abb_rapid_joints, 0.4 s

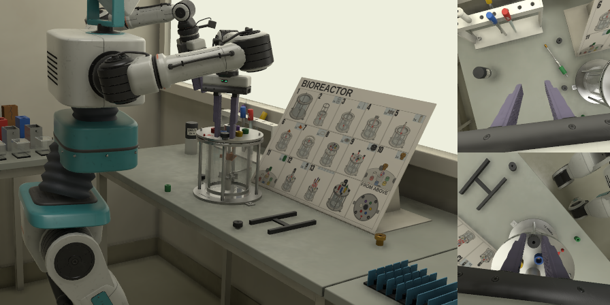R joints 104 18 -93 101 -76 89 -148, 404 -28 208, 0 -1 -100, -77 64 0, 33. L joints 125 67 -106 109 97 -90 46, 466 340 282, 26 2 -97, 9 -100 0, 47. Torso joints 351. Base. Camera -319 -1715 607, 39 89 -24, 92 -39 4
T_ROB_R: MoveAbsJ [104.3,18.3,-93.4,100.6,-76.4,89.2,-148.4], vmax, fine, tool0;
T_ROB_R: g_MoveTo 32.7;
T_ROB_L: MoveAbsJ [124.6,66.6,-106.0,109.0,97.1,-90.3,46.3], vmax, fine, tool0;
T_ROB_L: g_MoveTo 46.7;
Set_torso [350.9];
Set_base [0.0,0.0,0.0];

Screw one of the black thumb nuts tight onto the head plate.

T_ROB_R: MoveAbsJ [104.3,18.3,-93.4,100.6,-76.4,89.2,-148.3], vmax, fine, tool0;
T_ROB_R: g_MoveTo 0.0;
